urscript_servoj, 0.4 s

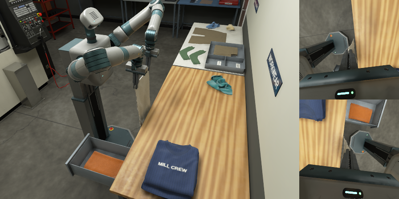R joints 129 32 -112 128 123 -72 -7, 409 -119 1179, -11 0 -99, -99 0 11, 3. L joints 129 33 -113 128 123 -72 -7, 409 127 1178, -10 0 -99, 99 0 -10, 4. Torso joints 789. Base. Camera 857 -1095 1941, -26 73 -63, 95 32 -2
servoj([2.2428, 0.5524, -1.9576, 2.2326, 2.1402, -1.2562, -0.1173]) # right
rq_move(249) # right
servoj([2.2581, 0.5701, -1.9803, 2.2427, 2.1391, -1.2502, -0.1275]) # left
rq_move(248) # left
set_torso([0.789])
set_base([0.000, 0.000, 0.0000])

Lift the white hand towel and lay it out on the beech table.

servoj([2.2242, 0.5494, -1.9701, 2.2361, 2.1136, -1.2406, -0.1121]) # right
rq_move(255) # right
servoj([2.2422, 0.5664, -1.9931, 2.2474, 2.1141, -1.2343, -0.1203]) # left
rq_move(245) # left
